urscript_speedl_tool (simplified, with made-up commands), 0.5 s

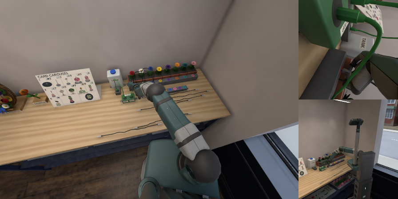R -151 815 724, 18 50 85, -96 -10 26, 1, tips 15 35 106, 19 57 108, 7 45 63. Base. Head 10 57. Camera 894, 0 84 54, 100 0 0

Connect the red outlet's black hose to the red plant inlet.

speedl(in_tool([0.010, -0.002, 0.007, 0.00, 0.00, 0.00]), a=5)
rq_move(255)
set_thumb([0.000, 0.000, 0.000])
set_index([0.000, 0.000, 0.000])
set_middle([0.000, 0.000, 0.000])
set_base([0.000, 0.000, 0.000])
set_head([0.00, 0.00])
